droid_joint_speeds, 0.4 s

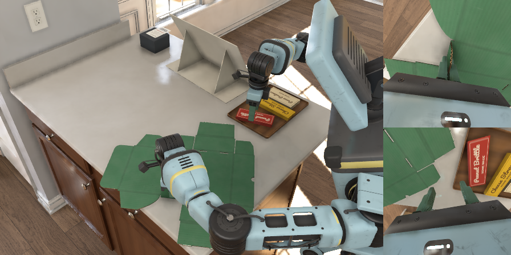R joints 117 47 -79 118 98 -101 72, 425 -201 126, 1 0 -100, -1 -100 0, 60. L joints 110 28 -86 75 86 -92 58, 596 180 31, 0 0 -100, 20 -98 0, 2. Torso joints 431. Base. Camera 283 851 969, 26 -70 -66, -94 -34 0

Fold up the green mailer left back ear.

[0.00, 0.01, 0.00, 0.02, 0.00, 0.00, 0.01, 0.45, 0.01, 0.00, 0.01, 0.01, 0.01, -0.01, 0.01, 0.80, 0.000, 0.000, 0.000, 0.000]
